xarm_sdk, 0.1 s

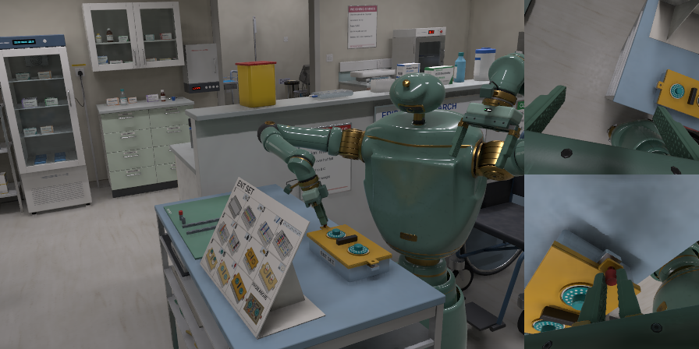R 359 -215 85, -13 31 -94, -92 -38 0, 14. L 477 262 388, 41 -17 -90, -38 -93 1, 110. Base. Camera 1574 504 679, -75 -60 -29, -61 79 -5
right.set_servo_cartesian([358.7, -215.3, 84.7, -179.9, 19.8, -67.5])
right.set_gripper_position(109)
left.set_servo_cartesian([476.8, 262.1, 388.4, 179.5, -26.5, -22.1])
left.set_gripper_position(850)
base.move(0.0, 0.0, 0.0)

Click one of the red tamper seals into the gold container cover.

right.set_servo_cartesian([358.1, -215.1, 78.3, -179.9, 19.8, -67.5])
right.set_gripper_position(0)
left.set_servo_cartesian([476.8, 262.0, 388.6, 179.6, -26.5, -22.1])
base.move(0.0, -0.1, 0.0)
